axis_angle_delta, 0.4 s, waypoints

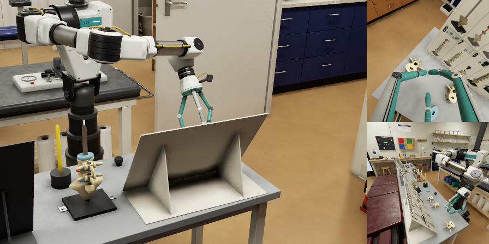R 544 199 101, 60 -6 -80, -4 -100 4, 44, tips 0 -9 200, 7 4 200, -58 34 200. Base. Camera 1762 -908 849, -71 58 -40, 62 78 4

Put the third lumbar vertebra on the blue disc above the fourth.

position: -0.1 2.3 -3.7; rotation: 0.77 -0.22 -0.59 1.6; gripper: 4.4; thumb: 0.0 0.0 0.0; index: 0.0 0.0 0.0; middle: 0.0 0.0 0.0
base: 0.0 0.0 0.0
